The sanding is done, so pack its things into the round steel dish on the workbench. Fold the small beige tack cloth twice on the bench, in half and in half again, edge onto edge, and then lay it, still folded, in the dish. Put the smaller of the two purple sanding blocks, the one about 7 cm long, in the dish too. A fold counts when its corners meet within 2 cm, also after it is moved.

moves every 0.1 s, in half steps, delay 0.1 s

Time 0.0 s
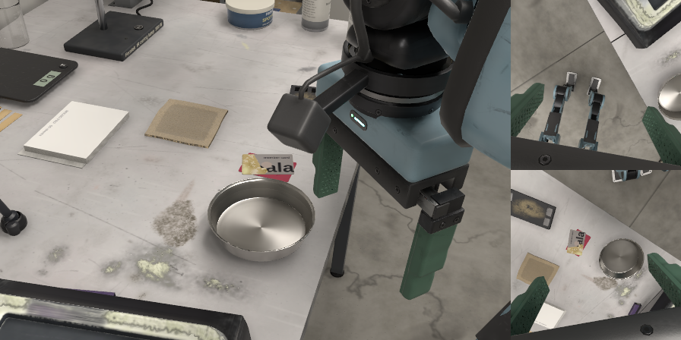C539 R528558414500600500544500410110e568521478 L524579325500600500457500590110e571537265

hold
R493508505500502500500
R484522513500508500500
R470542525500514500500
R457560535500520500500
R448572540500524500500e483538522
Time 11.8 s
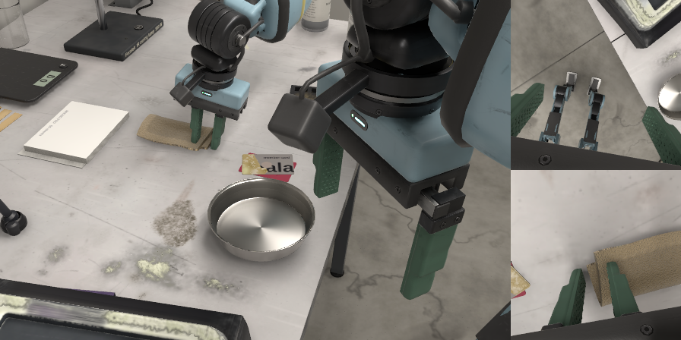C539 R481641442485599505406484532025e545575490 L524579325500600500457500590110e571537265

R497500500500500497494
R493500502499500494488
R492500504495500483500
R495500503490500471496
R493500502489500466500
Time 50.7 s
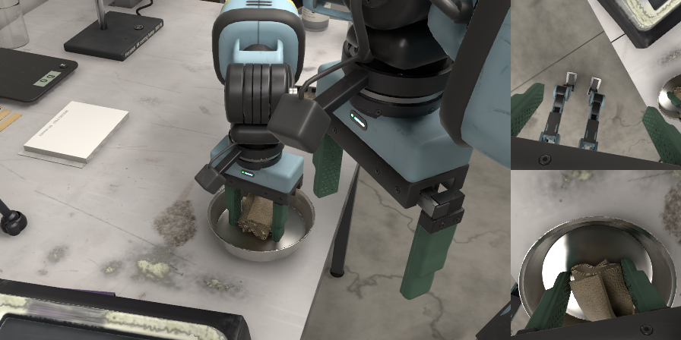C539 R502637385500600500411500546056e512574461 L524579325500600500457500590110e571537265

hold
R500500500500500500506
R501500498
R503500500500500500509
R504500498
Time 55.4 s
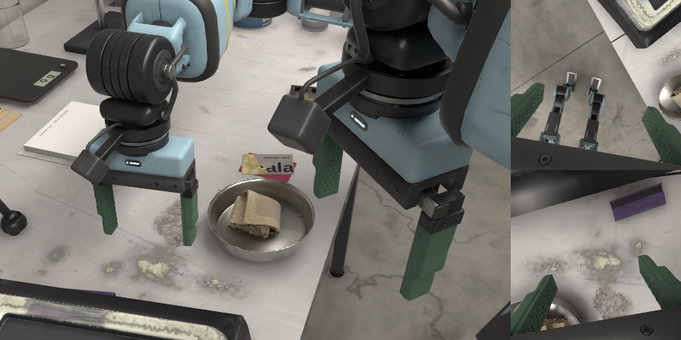C539 R467622366499599486402502519091e503570442 L524579325500600500457500590110e571537265

R424522461493484505500
R442526470495490503500
R462522480
R482512491499498502500
hold
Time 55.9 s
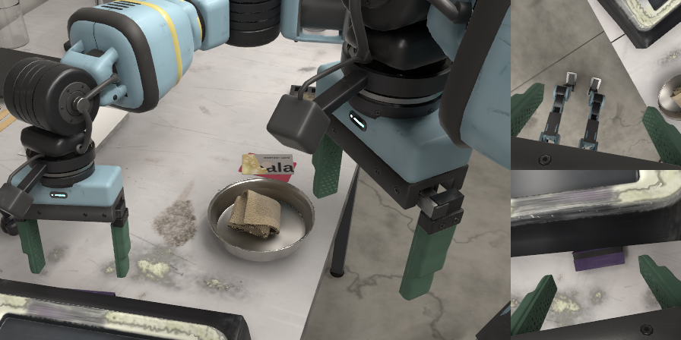C539 R449627357499598480400501506092e499573427 L524579325500600500457500590110e571537265

hold
hold
R500514500500504500500
R501528498500506500500
R502540497500506500500
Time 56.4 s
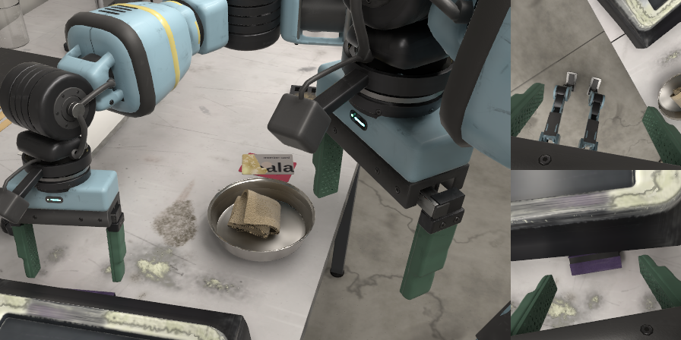C539 R448629357499598479400500507092e499574426 L524579325500600500457500590110e571537265

R501544496500506500500
R501540496
R499532494
R500516497
hold
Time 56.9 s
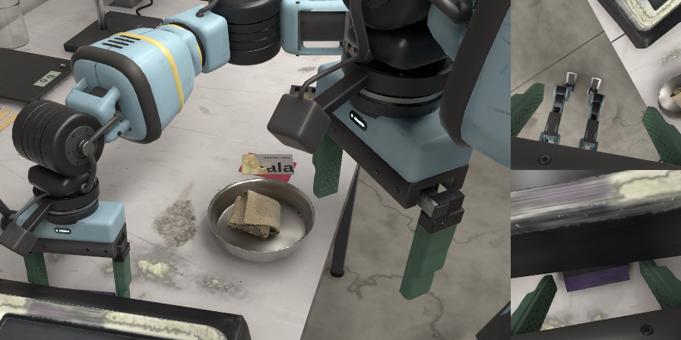C539 R449639355498598479401500511092e499579425 L524579325500600500457500590110e571537265

R500500500
hold
R501500498500500500470
hold
R500498500
hold
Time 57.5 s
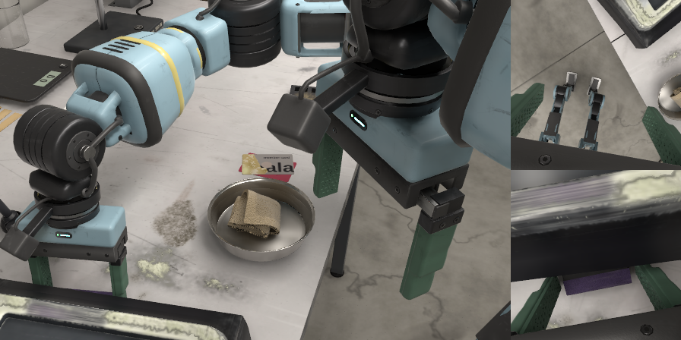C539 R449640355498598479401500511075e499579425 L524579325500600500457500590110e571537265

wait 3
R500500500500500500495
hold
hold
R500498503
R501488511
R504472524500502500500
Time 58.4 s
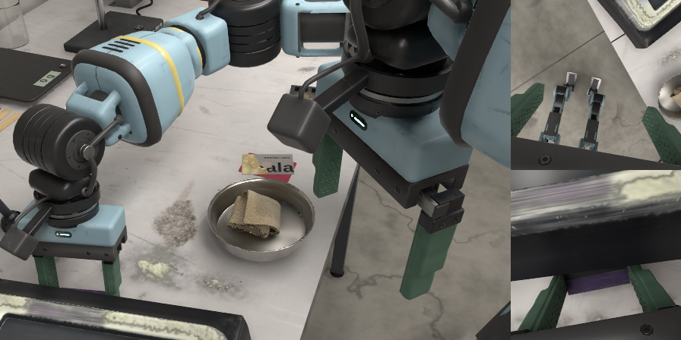C539 R449639355498598479401500511065e499579425 L524579325500600500457500590110e571537265

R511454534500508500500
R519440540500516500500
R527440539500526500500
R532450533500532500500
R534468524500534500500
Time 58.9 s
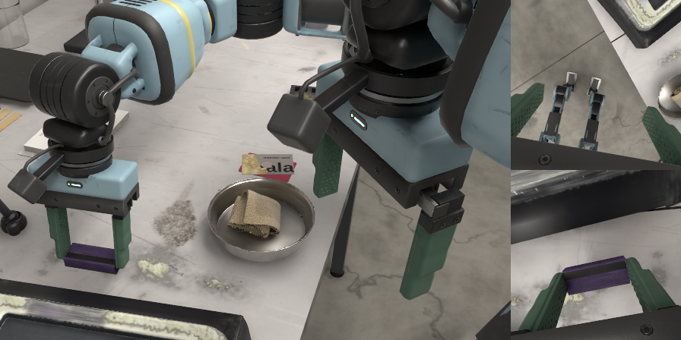C539 R453627364495598480403500523065e501573437 L524579325500600500457500590110e571537265

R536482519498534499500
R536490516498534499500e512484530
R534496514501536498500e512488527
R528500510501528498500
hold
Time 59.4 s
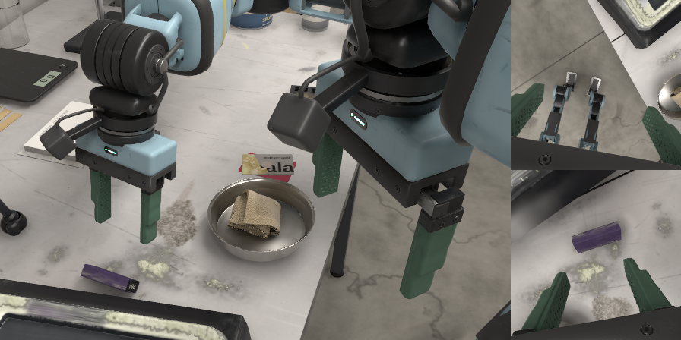C539 R462621370489598482415500553061e505569447 L524579325500600500457500590110e571537265

hold
hold
R497508495488502509506
R495514491479504517512
R493516489474506520500
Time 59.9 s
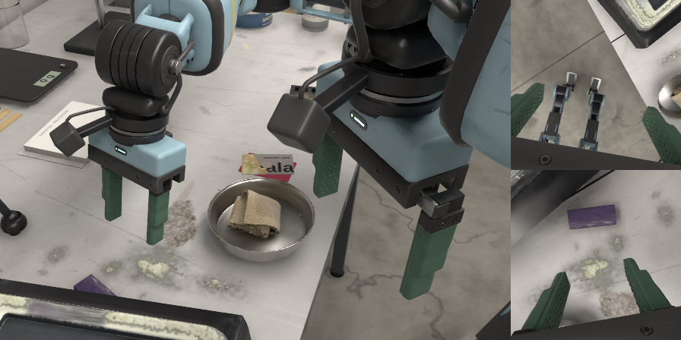C539 R464622370485597480419500558061e506570450 L524579325500600500457500590110e571537265

R491516488471506523507
R491518488470506525500
R491516488470506522506
R491516488470504522500
R491516488471504523505
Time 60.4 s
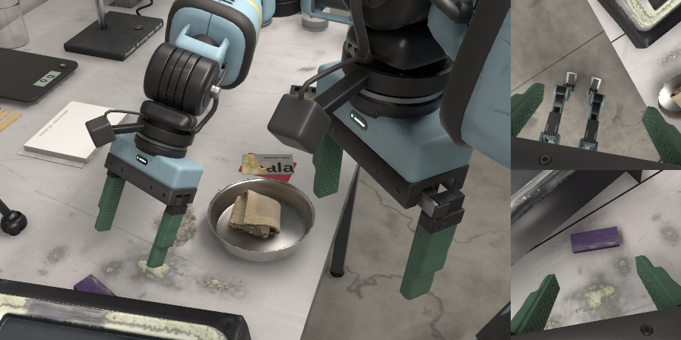C539 R461627367464583458423499564086e512576460 L524579325500600500457500590110e571537265

R491520485471506523500
R486522482474506520500
R480528474482502514500
R474532469491500508500e484518475
R474532469
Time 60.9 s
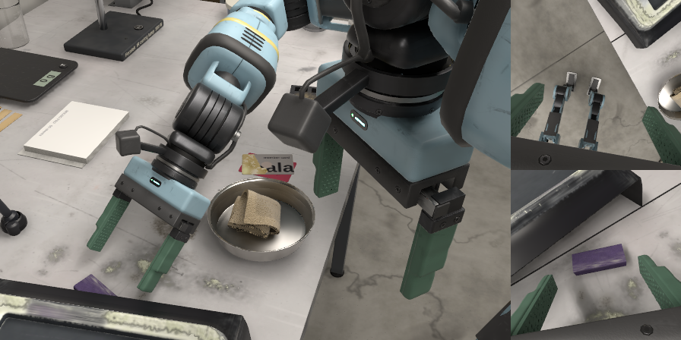C539 R457633362448563442426500567091e515584464 L524579325500600500457500590110e571537265

R476526476
R487516487
hold
hold
R499500502500500500469
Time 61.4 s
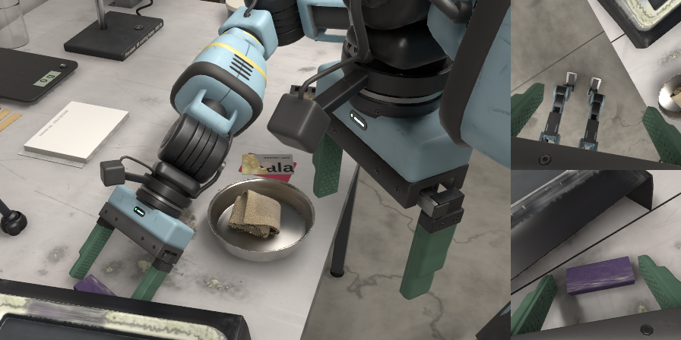C539 R453638357447561442426500567091e511587458 L524579325500600500457500590110e571537265

R496500502
hold
hold
hold
R503498502
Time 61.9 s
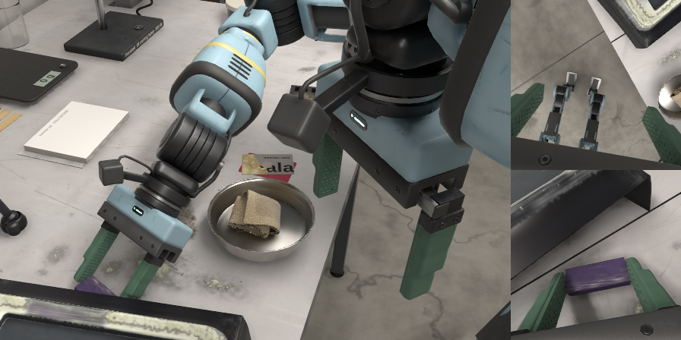C539 R452638357447562442426500567065e511587458 L524579325500600500457500590110e571537265

R513492513502500497500
R520486526508500493494
R519484538517498488500
R515488542527494485500
R511494541531490484500
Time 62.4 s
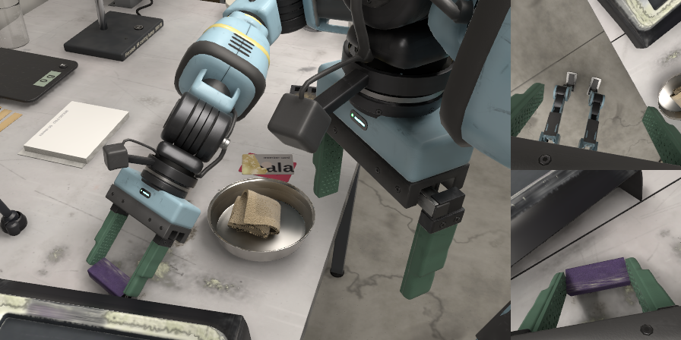C539 R456636364452570447425498566065e513583461 L524579325500600500457500590110e571537265

R503500538531488484500
R499502537532488485500
R497502536532488485500
R497500536532488485500
R496500538532490485500
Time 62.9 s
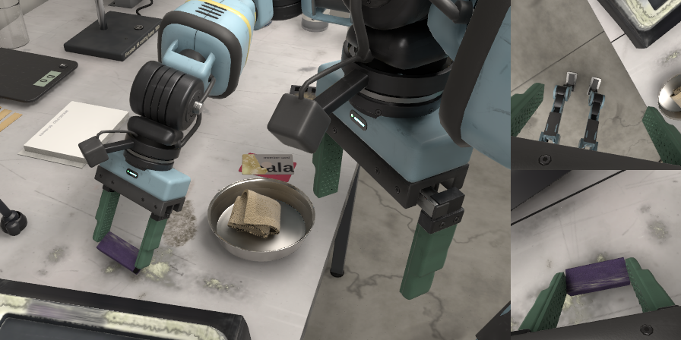C539 R457635374469589466417492555065e511577460 L524579325500600500457500590110e571537265

R496500538534490486500
R497500539534488486500e484482472
R497498539532488485500e484482469
R497496539532488485500e487482472
R496496538532488485500
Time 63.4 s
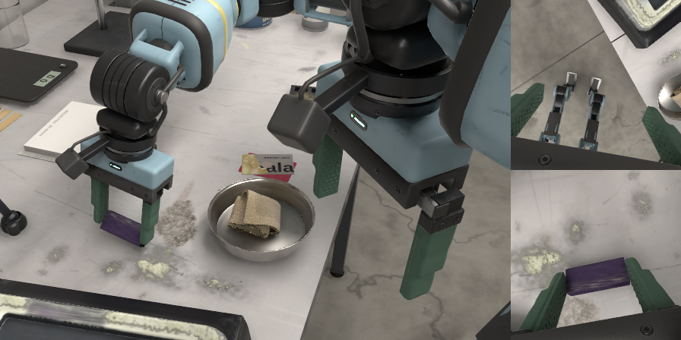C539 R456635384485599493410490543065e507573453 L524579325500600500457500590110e571537265

R496498538532490485500
R496498538532490485500
R496496540531488486500
R496494540531488486500
R496492538534488486500
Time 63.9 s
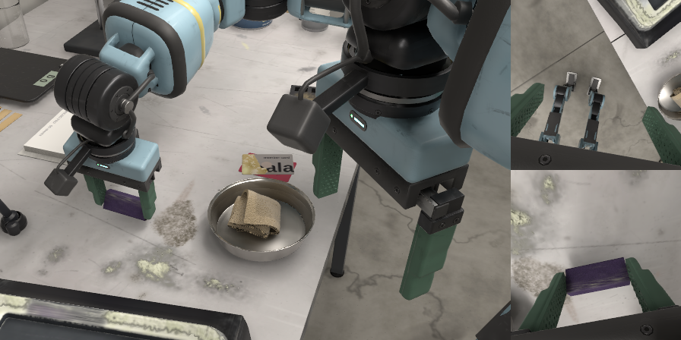C539 R456634395499598522405492529065e503570444 L524579325500600500457500590110e571537265

R496494538534488486500
R494496536532488485500
R497504533532490485500
R497512526531492489500
R498520516526496493500
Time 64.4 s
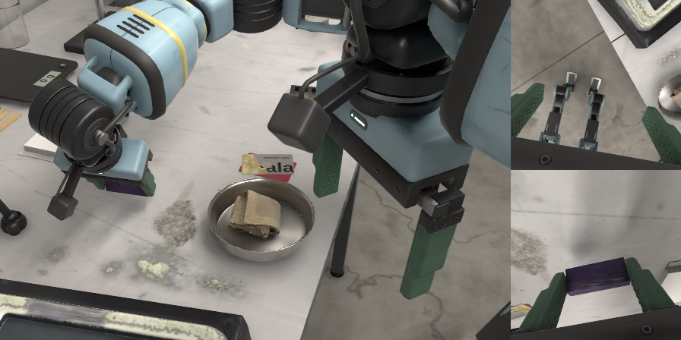C539 R455634405508586551402499517065e500570433 L524579325500600500457500590110e571537265

R499524507519498495500
R499518502511500499500
hold
hold
hold
R501500498500500500511
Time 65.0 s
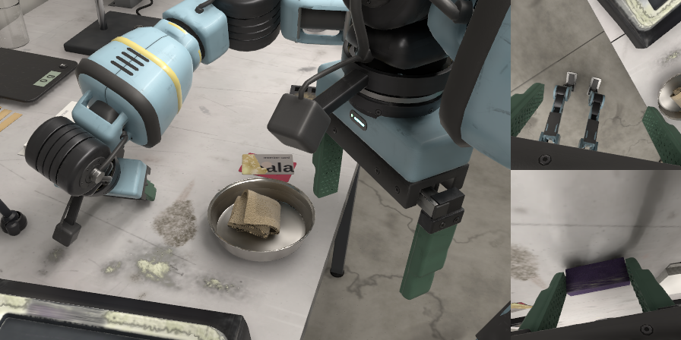C539 R454638406510579561401500516065e499573426 L524579325500600500457500590110e571537265

hold
hold
hold
R500500500500500500512
hold
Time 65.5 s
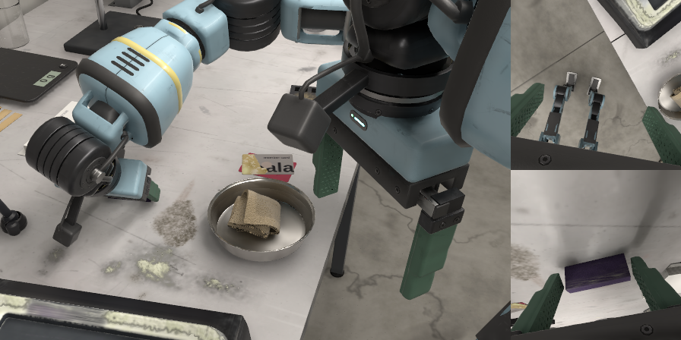C539 R454638406510579561401500516076e499573426 L524579325500600500457500590110e571537265

hold
hold
R500502503492500501500
R500504503479500504500
R500506503469500504500
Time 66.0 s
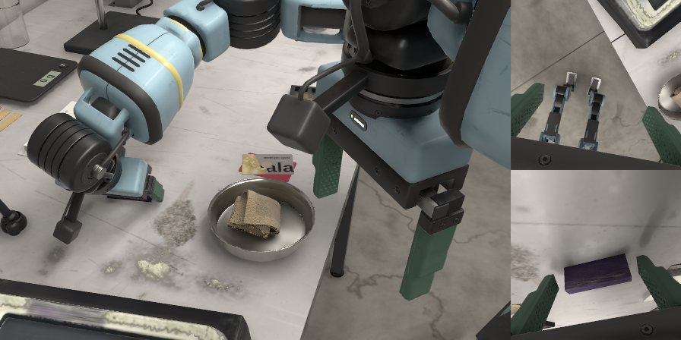C539 R454639406509581557401500516088e499573428 L524579325500600500457500590110e571537265

R502506501466498504500
R500506500465500506500
R501504498465500506500
R500504500463500504500
R500504500462500506500
